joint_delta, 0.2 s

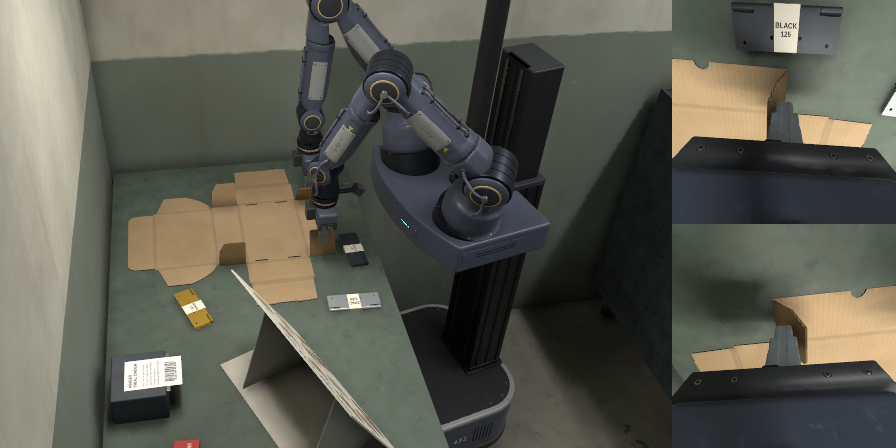R joints -10 39 -30 134 1 6 -1, 306 -252 55, 1 2 -100, 23 97 2, 0. L joints -39 58 -7 109 -21 26 42, 361 -31 58, 0 -3 -100, 22 98 -3, 0. Torso joints 577. Base. Camera 977 1318 1307, -34 -70 -63, -91 41 4

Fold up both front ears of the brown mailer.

R558526574494511464496501 L515536524486511463498501 B500500500
